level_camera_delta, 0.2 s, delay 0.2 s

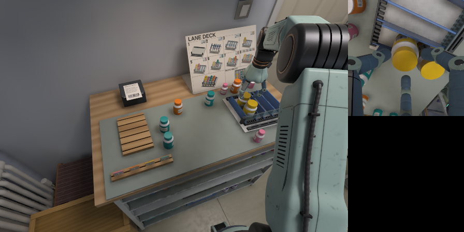R 337 533 591, 0 100 0, 15 0 -99, 53, tips 0 -35 146, 30 17 146, -30 17 146. Base. Head -19 50. Camera 1518, 0 76 65, 100 0 0

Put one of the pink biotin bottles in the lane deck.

R505467469500466501490t500506499i494497499m507496499 B500500500
